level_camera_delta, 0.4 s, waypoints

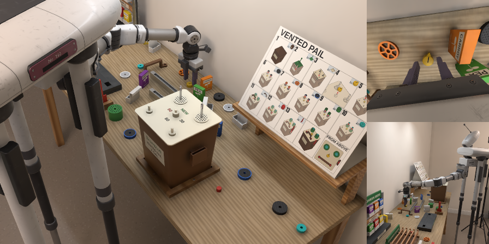R 45 1083 1549, 0 100 0, 67 0 -74, 44. Base. Camera 1117, 1 65 76, 100 -1 0

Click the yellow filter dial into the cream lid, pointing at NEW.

R499523500
